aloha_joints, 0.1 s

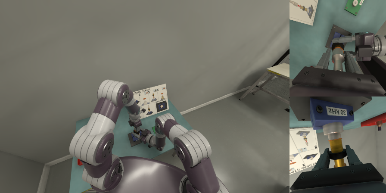R joints -34 52 54 82 -31 -82 -4, 369 155 120, 40 88 -25, -91 41 0, 51. L joints -7 14 38 108 0 20 143, 368 151 187, 0 0 -100, -69 -73 0, 45. Torso joints 787. Base. Camera 22 16 886, 70 13 -70, 19 -98 0
[-0.122, 0.243, 0.671, 1.880, 0.005, 0.347, 2.502, 0.48, -0.587, 0.910, 0.946, 1.428, -0.548, -1.436, -0.078, 0.54, 0.787, 0.000, 0.000, 0.000]

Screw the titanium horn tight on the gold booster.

[-0.122, 0.244, 0.670, 1.879, 0.006, 0.349, 2.508, 0.48, -0.586, 0.911, 0.943, 1.425, -0.549, -1.434, -0.075, 0.44, 0.787, 0.000, 0.000, 0.000]
